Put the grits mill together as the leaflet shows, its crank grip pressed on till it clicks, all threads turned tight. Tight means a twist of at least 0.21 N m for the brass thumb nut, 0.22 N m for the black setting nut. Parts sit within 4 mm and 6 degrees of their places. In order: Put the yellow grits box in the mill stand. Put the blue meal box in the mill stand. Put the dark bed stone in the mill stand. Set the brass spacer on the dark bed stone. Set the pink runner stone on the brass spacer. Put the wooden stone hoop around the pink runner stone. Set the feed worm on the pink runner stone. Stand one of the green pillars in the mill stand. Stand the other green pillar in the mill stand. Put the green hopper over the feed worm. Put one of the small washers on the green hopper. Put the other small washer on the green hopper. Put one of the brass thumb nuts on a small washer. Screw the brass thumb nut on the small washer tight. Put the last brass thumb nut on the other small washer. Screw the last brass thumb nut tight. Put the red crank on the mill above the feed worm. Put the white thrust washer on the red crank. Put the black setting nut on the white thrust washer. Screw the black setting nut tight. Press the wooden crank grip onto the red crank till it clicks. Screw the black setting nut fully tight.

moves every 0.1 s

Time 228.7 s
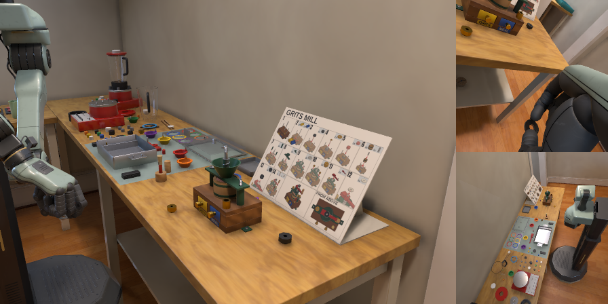C519 R400616463505600499598495480008t523537628i524573631m508553581r487550572e346610532

R500475500e500479499
R500474500e501478498
R500477500e500479499
R500480500e500480500
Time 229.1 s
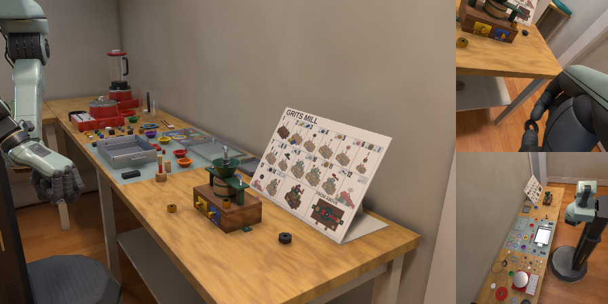C519 R400605463505600499598495480008t523537628i524573631m508553581r487550572e346601532

R500481501e500481501
R500480501e500481501
R500481500e500481501
R500480500e500480500
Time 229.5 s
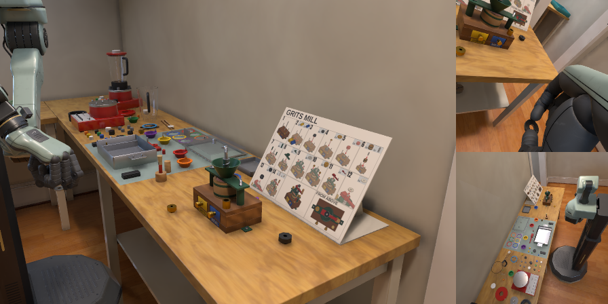C519 R400597463505600499598495480008t523537628i524573631m508553581r487550572e346592532

R500479500e500480500
R500480500e500480500
R500481500e500481501
R500481500e500481501
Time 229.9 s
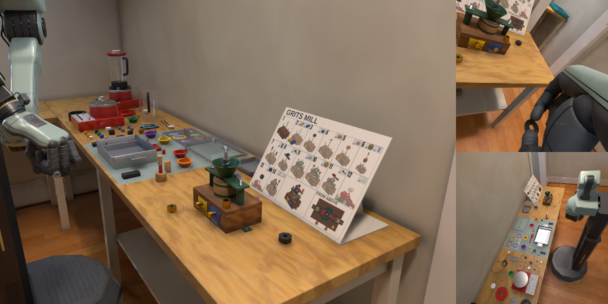C519 R400588463505600499598495480008t523537628i524573631m508553581r487550572e346583532

R500480500e500480500
R500480500e500480500
R500480500e500480501
R500479500e500480501
